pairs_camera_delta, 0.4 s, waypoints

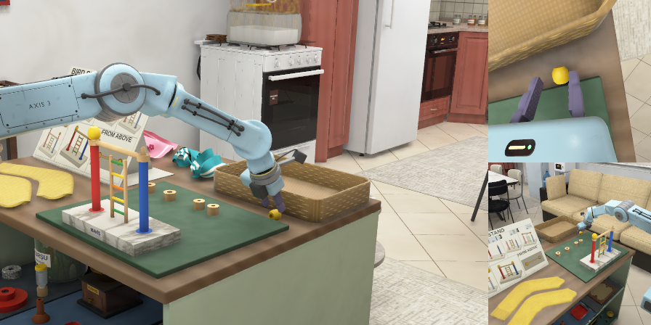R 80 100 1536, 33 77 54, 65 22 -72, 42. Camera 1311, 3 -96 -27

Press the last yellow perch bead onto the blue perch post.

position x=+1 y=+22 z=+12 rotation rx=-0.4 ry=+0.0 rz=-0.2
